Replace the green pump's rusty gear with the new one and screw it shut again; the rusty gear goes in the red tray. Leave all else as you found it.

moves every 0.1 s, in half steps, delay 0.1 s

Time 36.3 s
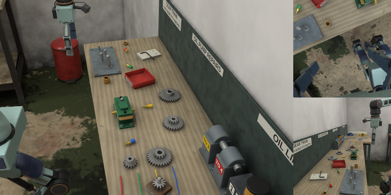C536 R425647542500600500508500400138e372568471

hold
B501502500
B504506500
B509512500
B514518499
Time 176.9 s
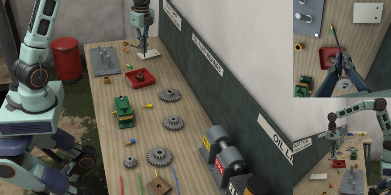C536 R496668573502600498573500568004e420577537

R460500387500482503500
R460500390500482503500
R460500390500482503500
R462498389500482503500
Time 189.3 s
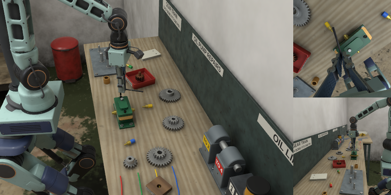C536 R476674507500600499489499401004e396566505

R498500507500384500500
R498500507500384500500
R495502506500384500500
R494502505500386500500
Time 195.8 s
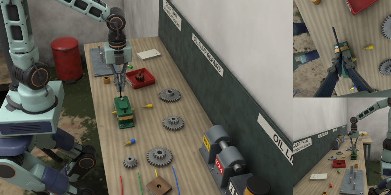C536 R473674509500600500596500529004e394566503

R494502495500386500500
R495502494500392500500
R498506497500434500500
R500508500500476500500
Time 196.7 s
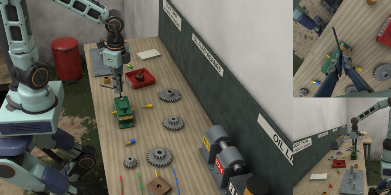C536 R472676508500600500541501591004e394567501

R504500505500598500500
R506500505500614500500
R507500502500616500500
R508500501500616500500
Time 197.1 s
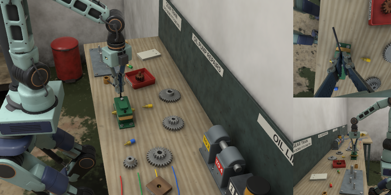C536 R473676509500600500585500553004e395566503

R507500500500616500500
R507500500500616500500
R508500497500618500500
R506500495500614500500
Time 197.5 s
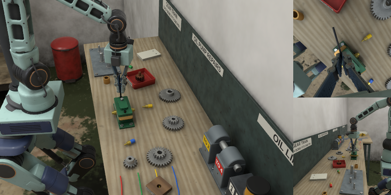C536 R475676509500600500594500467004e396566505

R505500494499614498500
R502500493497616500500
R501500492500618500500
R500500493500616500500
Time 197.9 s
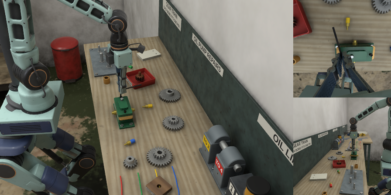C536 R476676508500600499535499406004e397567506

R498500491500616500500
R497500492500616500500
R495500494500616500500
R494500495498616501500
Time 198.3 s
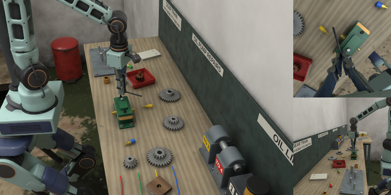C536 R475676506500600500449500414004e396566506

R493500498498616501500
R492500499500618500500
R492500499502616499500e493500488
R491500502500616500500
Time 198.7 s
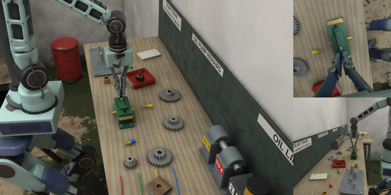C536 R474676505500600499401500485004e395566505

R492500503501616502500
R494500505501616502500
R495498506500606500500
R498492504500560500500
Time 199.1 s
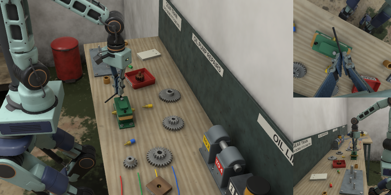C536 R472676506500600500426500567004e394566504

R500486500500504500500
R503490498500448500500
R505498496500406500500
R505500496501390502500
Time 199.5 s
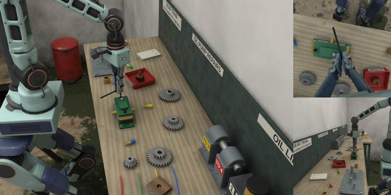C536 R472674506500600499432501573004e393566503

R508500497500384500500
R509500498500384500500
R507500500500386500500
R507500502500386500500
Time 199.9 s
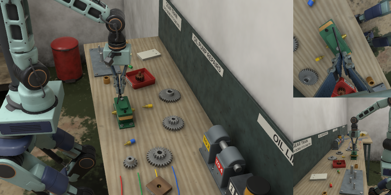C536 R474674505500600499400500496004e395566504

R507500502500386500500
R505502504500384500500
R505502506500384500500
R503500508500386500500
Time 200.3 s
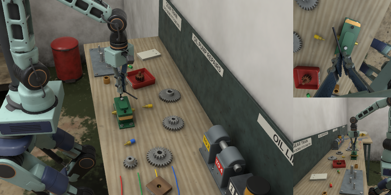C536 R475674506500600499439500421004e396566505

R502500509500388500500
R499500508500386500500
R498500507500386500500
R496500505500384500500e497502490
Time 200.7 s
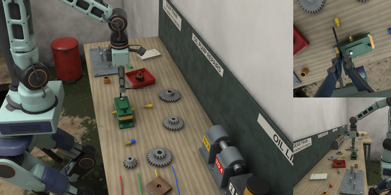C536 R476675508500600499522499402004e396566505

R495500506500386500500
R494500505500386500500
R494500502500386500500
R493502500500386500500
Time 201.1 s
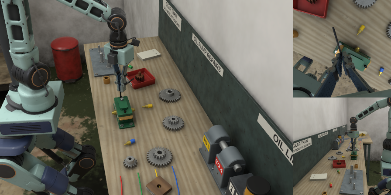C536 R475675509500600500589500455004e395567503

R493502500500386500500
R493500500500384500500
R493500498500384500500e497500482
R494500495500386500500
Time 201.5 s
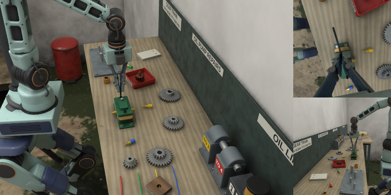C536 R473675509500600500592500540004e394567502

R495500494500394500500
R496506495500436500500
R499510498500476500500
hold
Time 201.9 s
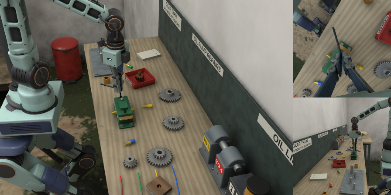C536 R472675508500600500543500590004e394567499

hold
hold
R502500503500548500500
R504500505500594500500
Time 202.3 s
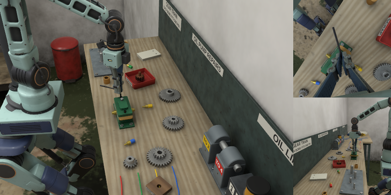C536 R472676508500600500546500589004e394567499

R506500505500608500500
R507500502500612500500
R507502502500612500500
R508502501500612500500
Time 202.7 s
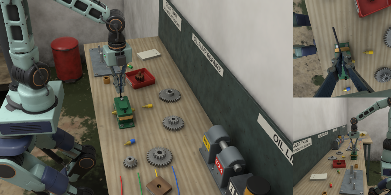C536 R473676509500600500597500525004e395566502

R507500500500612500500
R508500497500612500500
R506500495500612500500
R505500494500612500500
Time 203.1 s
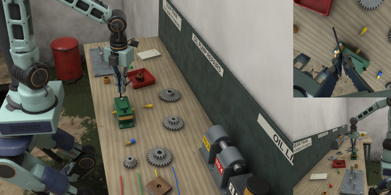C536 R475676509500600500583500444004e396566505

R502500493500612500500
R502500493500612500500
R500500493498612501500
R500500493498610501500
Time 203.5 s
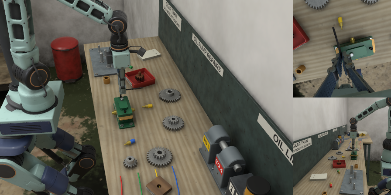C536 R476676507500600500512500401004e397566506

R497500492500612500500
R495500494500612500500
R494500495500612500500
R494500495500612500500
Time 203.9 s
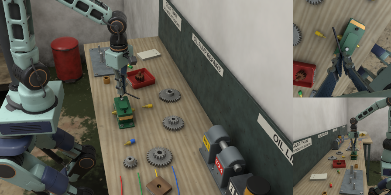C536 R475676506500600499433500426004e396566505

R493500498500612500500
R492500499501610502500
R493500500501590502500e498500491
R496500501500568500500
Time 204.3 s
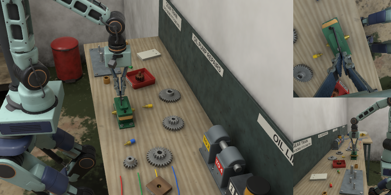C536 R474676505500600500400500499004e395566504

R498500501498536501500
R498500501501512502500
hold
R500500500500500500500
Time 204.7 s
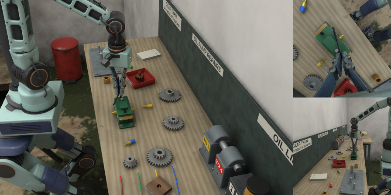C536 R473676505500600499403500523004e395566504

hold
R500500500500504500500
R498500501500526500500
R497500502500544500500
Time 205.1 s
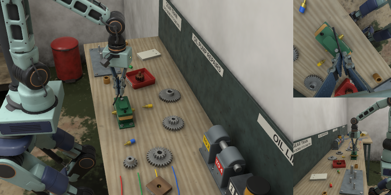C536 R473676505500600499404500526004e395566504

R498500501500532500500
hold
hold
R498500501500526500500
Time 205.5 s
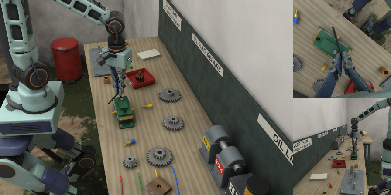C536 R473676505499600499410500544004e395566503

R497500502500548500500
R498500501500532500500
R498500501500510500500
hold
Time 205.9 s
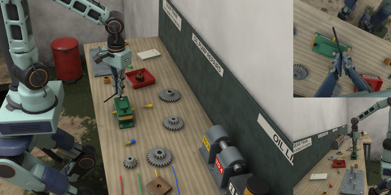C536 R473676506499600499422500563004e394566503

hold
R498500501500526500500
R497500502500546500500
R498500501500532500500
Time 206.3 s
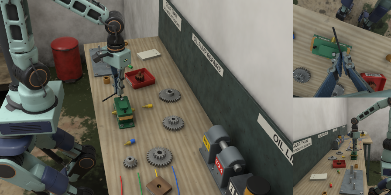C536 R472676506500600499431501573004e394566503

R500500500501512502500
hold
hold
R500500503499524498500
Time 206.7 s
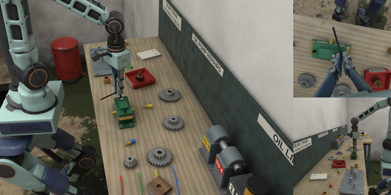C536 R472676506499600500439500579004e394566503

R498500504499546498500
R500498503500532500500
hold
R500500500
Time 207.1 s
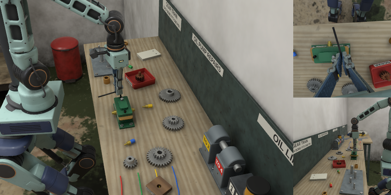C536 R472676506499600499458501591004e394566503

R500500500502500499500
hold
hold
R500498500
R500496500
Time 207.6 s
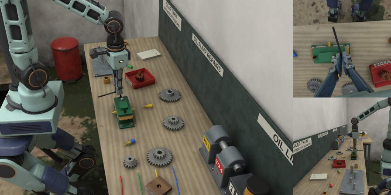C536 R472676506500600500458500591004e394566503

R500490500
R500482500500492500500
R502478499500452500500
R504478495500410500500
